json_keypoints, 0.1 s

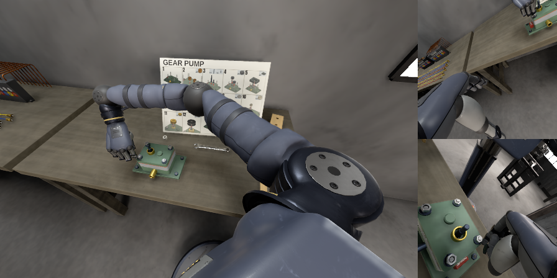R 538 -57 962, 0 0 -100, -92 39 0, 0, tips 21 44 80, 17 50 125, 6 43 74, -10 40 66, -22 38 59. L 400 402 1093, 0 0 -100, -87 50 0, 96, tips 15 12 123, 21 -106 124, 4 -106 125, -13 -107 122, -28 -104 102. Base. Head -42 48. Camera 108 -49 1416, 50 -45 -74, -67 -74 0
{"right": {"points": [538.2, -57.3, 1081.7, 547.0, -61.3, 961.7, 528.6, -53.6, 961.7], "thumb": [21.3, 44.1, 80.2], "index": [16.8, 50.2, 125.1], "middle": [5.7, 43.5, 74.4], "ring": [-10.2, 39.9, 66.3], "little": [-22.5, 38.4, 59.4]}, "left": {"points": [399.5, 402.2, 1213.0, 349.4, 430.6, 1092.7, 450.1, 373.0, 1093.2], "thumb": [15.1, 12.0, 123.1], "index": [21.1, -105.7, 124.2], "middle": [4.0, -106.2, 125.3], "ring": [-12.5, -106.9, 121.5], "little": [-28.1, -104.4, 102.2]}, "base": [0.0, 0.0, 0.000], "head": [-0.732, 0.838]}

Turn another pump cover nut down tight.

{"right": {"points": [530.1, -81.5, 1081.4, 539.1, -85.3, 961.4, 520.6, -77.6, 961.5], "thumb": [21.3, 44.3, 80.3], "index": [16.7, 48.1, 124.7], "ring": [-10.3, 39.7, 66.2], "little": [-22.4, 38.4, 59.7]}, "left": {"points": [403.6, 405.4, 1210.2, 353.2, 433.1, 1090.0, 453.9, 375.5, 1090.4]}, "base": [0.7, 0.0, 0.006], "head": [-0.731, 0.838]}
